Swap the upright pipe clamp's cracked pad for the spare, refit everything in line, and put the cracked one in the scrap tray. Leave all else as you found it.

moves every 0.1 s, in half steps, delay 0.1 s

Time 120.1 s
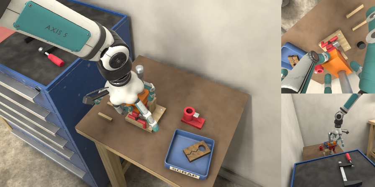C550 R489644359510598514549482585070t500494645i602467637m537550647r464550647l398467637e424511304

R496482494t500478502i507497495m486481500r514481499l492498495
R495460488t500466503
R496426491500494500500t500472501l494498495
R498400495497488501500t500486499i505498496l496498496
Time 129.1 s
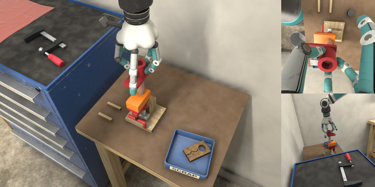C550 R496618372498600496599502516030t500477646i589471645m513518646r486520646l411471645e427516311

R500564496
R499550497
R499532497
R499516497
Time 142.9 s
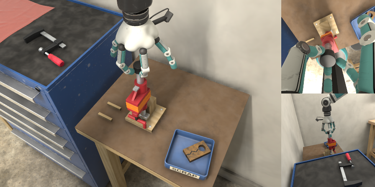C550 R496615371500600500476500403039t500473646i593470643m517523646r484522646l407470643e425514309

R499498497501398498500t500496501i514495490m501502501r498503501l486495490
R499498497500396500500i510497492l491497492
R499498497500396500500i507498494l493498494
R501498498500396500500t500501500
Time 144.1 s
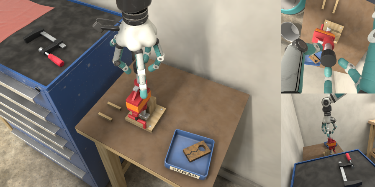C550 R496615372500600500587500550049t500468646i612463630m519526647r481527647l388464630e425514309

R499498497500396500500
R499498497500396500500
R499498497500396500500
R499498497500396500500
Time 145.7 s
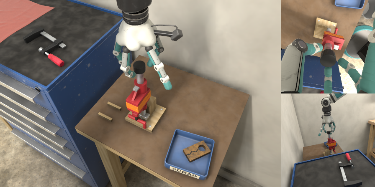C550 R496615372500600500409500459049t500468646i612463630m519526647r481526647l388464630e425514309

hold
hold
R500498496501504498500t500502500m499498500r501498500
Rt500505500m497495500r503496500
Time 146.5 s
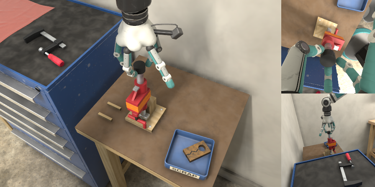C550 R496615372500600500409500458037t500474646i612463630m516521647r484522647l388464630e425514309

R501498498500534500500t500505500m496495500r503496500
R499498497500554500500t500499500m496495500r503496500
R499498497500578500500t500499500m499499500r503495500
R499500497500596500500t500511494i498501502m493492494r505492495l502500502
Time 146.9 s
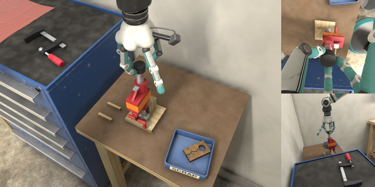C550 R496615371500600500401500489030t500476647i612463630m514517648r487519647l388464630e425514309

R501500498500602500500t500522488i495502505m487485488r511484489l505501504
R501500498500604500500t500529482i494502505m483479483r515478483l506502505
R501498498500604500500i494502505l506502505
R501496498500604500500i494502505r514479484l506502505
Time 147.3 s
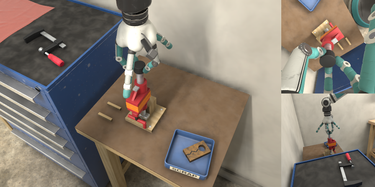C550 R496615372500600500421500562026t500479646i607465634m513515647r488518646l393465633e425514309

R499496497500604500500t500526483i494502505l506502505
R499498497501604498500i494502504m482480483l506502504
R499498497501604498500i495502504l506502504
R499496497500604500500l506502504
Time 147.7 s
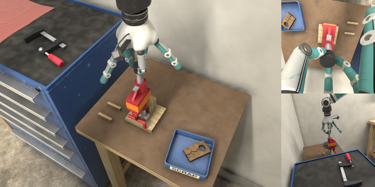C550 R496615372500600500488500599025t500479645i600468639m513515646r488518646l399467639e425514309

R502496496502604501500i496501502l507502504
R502496496502604501500i499500500r515479484l506502504
R500496496500604500500
R500498496500604500500i497501501l503501502
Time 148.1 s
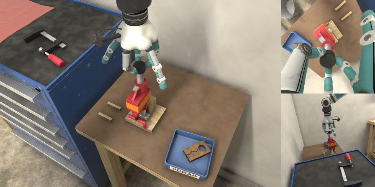C550 R496615372500600500562500579025t500479645i597469641m513515646r488518646l406469643e425514309

R500498496500604500500i495502503l501500500
R500496496500604500500
R500496496500604500500i495502503
R498498495500604500500l502501501
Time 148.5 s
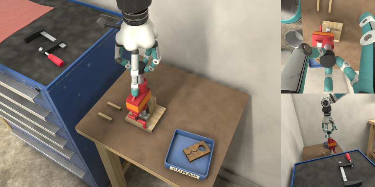C550 R496615372500600500600500502025t500479645i593470644m513515646r488518646l408470644e425514309

R498498495500604500500
R498496495500604500500
R498498495500604500500
R498498495500604500500
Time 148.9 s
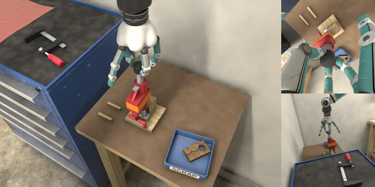C550 R496615372500600500579500438025t500479645i591471645m513515646r489518646l410471645e425514309

R497496496500604500500m481481484l501500500
R497496496500604500500
R497498496500604500500
R497498496500604500500
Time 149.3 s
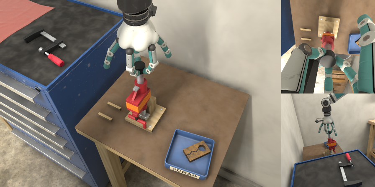C550 R497615372500600500512500401025t500479645i591471645m513515646r488518646l411471645e425514309

R497498496500596500500
R497498496500584500500
R497496496500558500500
hold
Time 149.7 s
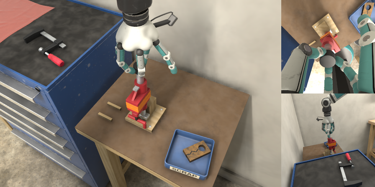C550 R497615371500600500447500415025t500479645i591471645m513515646r488518646l411471645e425514309

R496498498500504500500
hold
Rt500525484m483481485r515481486
Rt500513493m491491493r507490494
R496496498500496500500t500499500m499500500r500499500
R496496498500494500500m500501500r499500500
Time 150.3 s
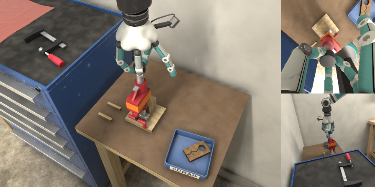C550 R497615372500600500443500418026t500479646i591471645m513516647r488518646l411471645e425514309

R498498499502494501500r500501500
R498498499502492501500t500500499m500500499r500501499
R499498497500488500500t500499499m500501499r499501499
R499498497500474500500t500495499i503499499m503504499r497504499l497499499
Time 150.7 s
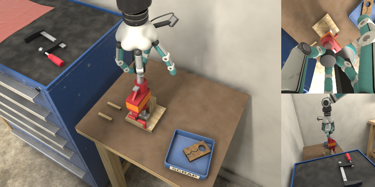C550 R496615372500600500447500415030t500477646i591471645m515517647r487519646l411471645e425514309

R499498497500454500500t500490500i512496493m506510499r495507500l488496493
R499498497500430500500t500491501i513496492m505508500r495506501l487496492
R499498497500410500500t500496502i510496493m503506501l487496492
R499498497500400500500i509497493m500502501l488496492
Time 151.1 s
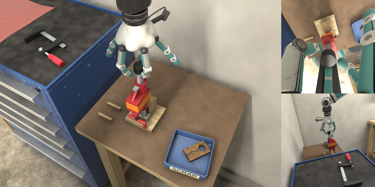C550 R496615372500600500486500401047t500468646i601468639m519525646r483525646l401467639e425514309

R499498497500396500500t500501500i508497493l490497493
R499498497500396500500i508497493l493498494
R500498496500396500500
R500498496500396500500l497499497
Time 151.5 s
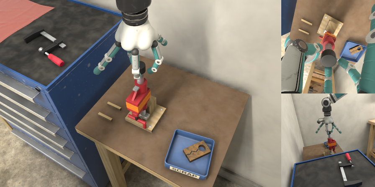C550 R496615372500600500560500420048t500468646i610464631m519526647r482526647l390464631e425514309

R501498498500396500500
R501498498500396500500i501500499
R499498497500398500500
R499498497500398500500
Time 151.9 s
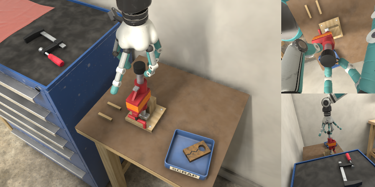C550 R496615372500600500599500486048t500468646i612463630m519526647r482526647l389464631e425514309

R499498497500396500500
R499498497500396500500
R499498497500396500500
R499498497500396500500
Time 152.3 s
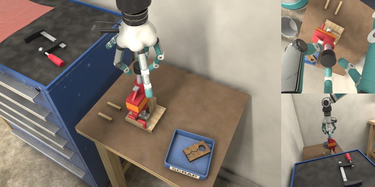C550 R496615372500600500580500560048t500468646i613463629m519526647r482526647l389464631e425514309

R499498497500396500500
R501498498500396500500
R501498498500396500500
R499498497500398500500
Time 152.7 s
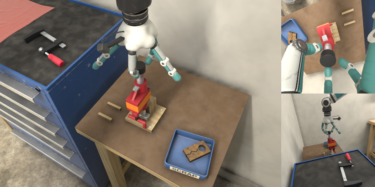C550 R496615372500600500514500599048t500468646i613463629m519526647r482526647l389464631e425514309

R499498497500398500500
R499498497500396500500
R500500496500396500500
R500498496500396500500
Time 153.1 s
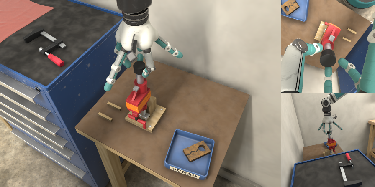C550 R496615372500600500440500580048t500468646i613463629m519526647r482526647l389464631e425514309

R499498497500396500500
R499498497501396498500
R499498497501396498500
R499498497500400500500
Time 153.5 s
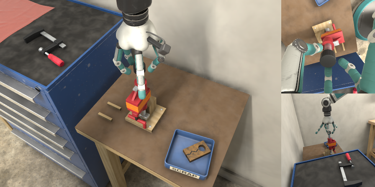C550 R496615372500600500401500514048t500468646i613463629m519526647r482526647l389464631e425514309

R499498497500412500500
R499498497500432500500
R499498497500462500500
hold
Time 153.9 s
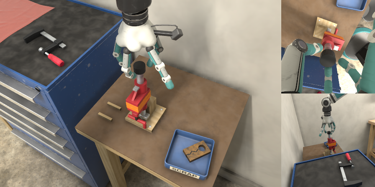C550 R496615372500600500410500456048t500468646i613463629m519526647r482526647l389464631e425514309

hold
R499498497500504500500m499499500r500499500
Rt500503501m497496500r502496500
R499498497500504500500t500504501m497495500r503496500
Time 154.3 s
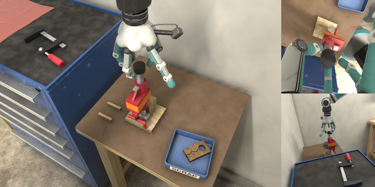C550 R496615372500600500410500455047t500468646i613463629m519526647r482526647l389464631e425514309

R501498498500506500500t500505500m497495500r503496500
R501498498500510500500t500506500m497495500r503496500
R499498497502516501500t500506500m496495500r503496500
R500498496502534501500t500505500m496495500r503495500
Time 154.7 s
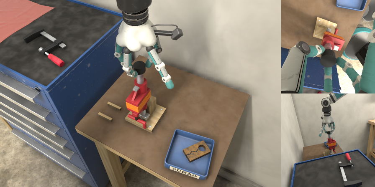C550 R496615372500600499408500461035t500475647i613463629m515520647r485521647l389464631e425514309

R500498496500556500500t500506500m496495500r503495500
R499498497500578500500t500501499m499499499r503495499
R498498499500594500500t500511494i498501502m493492495r506492495l500500499
R499500497500602500500t500522487i494502505m487484488r511484489l503501502
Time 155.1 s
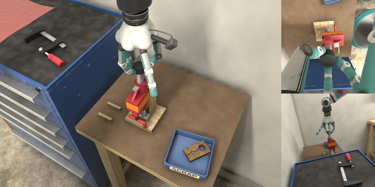C550 R496615372500600500400500508029t500477648i613463629m514517648r487518648l389464631e425514309

R499500497500604500500t500530480m483478483r515479483l505502505
R499498497500604500500i494502505m483479483l506502505
R499496497500604500500t500528481i494502505l505502503
R499496497500604500500t500527482i494502505m483480484l504501503
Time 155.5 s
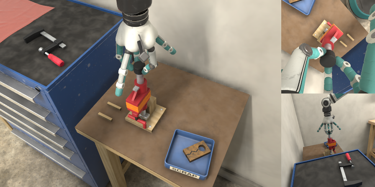C550 R496615372500600500435500576025t500479646i606466634m513516646r488517646l396466637e425514309

R499496497500604500500i494502504l505502503
R499496497500604500500i494502504l507502504
R499496497500604500500i493502504l505502503
R500496496500604500500i493502504l505502503
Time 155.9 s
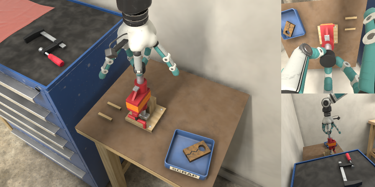C550 R496615372500600500508500600025t500480646i599468640m513516646r488517646l403469641e425514309

R500496496500604500500i493502504l505502503
R500496496500604500500i494502503
R500496496500604500500
R500496496500604500500
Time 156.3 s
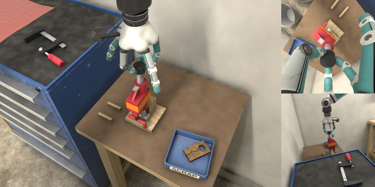C550 R496615372500600500576500565025t500480646i592470644m513516646r488517646l408470644e425514309

R499496497500604500500
R499496497500604500500i498500501l501500500
R498496495500604500500
R498496495500604500500
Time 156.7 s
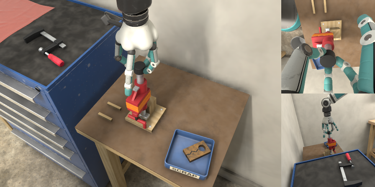C550 R496616372500600500600500492025t500480646i590471645m513516646r488517646l409471645e425514309

R499498497500604500500m482480483l502500501
R497496496502604501500
R497496496502604501500
R497496496500604500500
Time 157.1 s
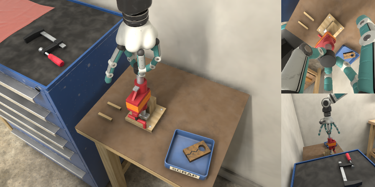C550 R496616372500600500565500424025t500480646i589471645m513516646r488517646l411471645e425514309

R497496496500604500500
R497496496500604500500
R499496497500604500500
R499498497500596500500
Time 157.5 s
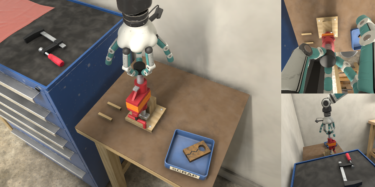C550 R496616372500600500492500400025t500479646i589471645m513516646r488517646l411471645e425514309

R497496496500584500500
R499496497500558500500
R499496497500526500500
hold
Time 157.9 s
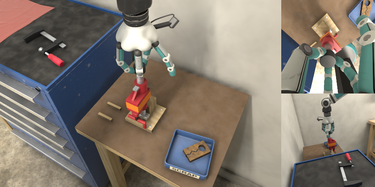C550 R496616372500600500443500418025t500479646i589471645m513516646r488517646l411471645e425514309

hold
R499496497500498500500t500520489m486486490r511485490
R499496497502496501500t500506497m496496497r503495497
R499496497502494501500t500499500m501500500r500501500
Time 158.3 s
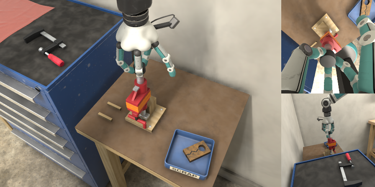C550 R496616372500600500443500418026t500479646i589471645m512516647r488517646l411471645e425514309

R496496498500494500500m501500500
R498498499500492500500m501500500r500501500
R499498497500484500500t500500499m500500499
R499498497500466500500t500497499m501502499r498502499
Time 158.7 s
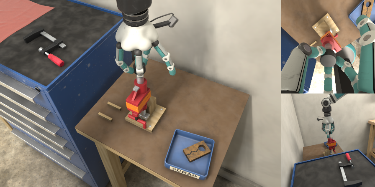C550 R496615372500600500448500414030t500477647i589471645m514518647r487519647l411471645e425514309

R499498497500446500500t500492499i509497495m504507499r496506499l491497495
R499498497500424500500t500490500i515495491m506510500r494508500l487496492
R499498497500406500500t500493501i518495489m504507501r496506501l483495489
R499498497500398500500t500498501i515495489l487496491
